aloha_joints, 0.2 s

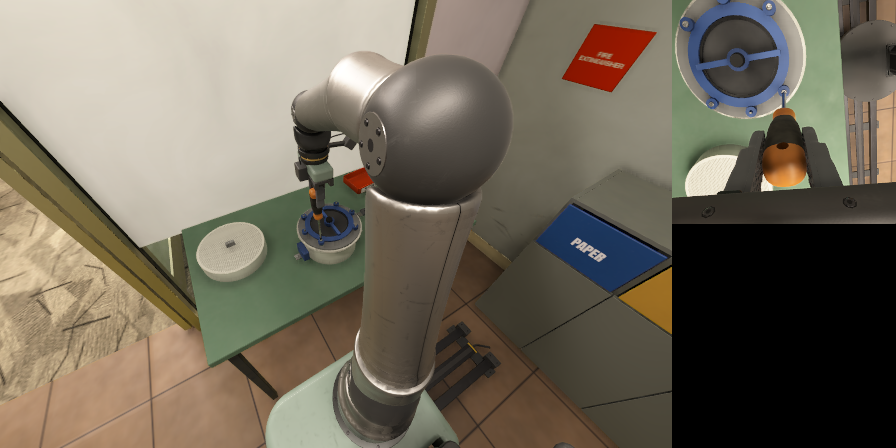R joints 36 7 25 108 -3 66 85, 451 -96 297, 0 0 -100, -100 9 0, 31. Torso joints 511. Base. Camera 1 110 723, 59 -34 -73, -50 -86 0
[0.624, 0.119, 0.428, 1.891, -0.054, 1.144, 1.484, 0.28, 0.511, 0.000, 0.000, 0.000]

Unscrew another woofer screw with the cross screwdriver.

[0.649, 0.118, 0.452, 1.898, -0.057, 1.138, 0.962, 0.19, 0.511, 0.000, 0.000, 0.000]
